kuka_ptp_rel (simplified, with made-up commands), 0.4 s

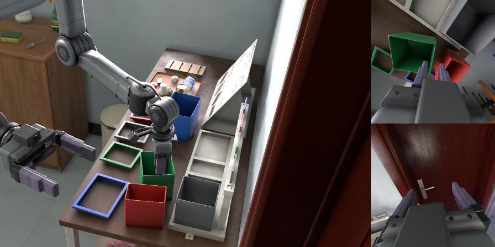R joints -33 19 -12 135 21 -12 6, 438 -246 1286, 100 0 -4, 0 -100 0, 94. L joints -2 0 -11 87 2 -84 43, 406 176 946, 0 0 -100, 57 -82 0, 29. Torso joints 719. Base. Camera 815 -651 1797, -30 75 -59, 90 44 9

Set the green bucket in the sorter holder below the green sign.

L: PTP_REL {A1 0.68, A2 -0.28, A3 0.38, A4 -4.41, A5 -0.09, A6 3.69, A7 -0.28}
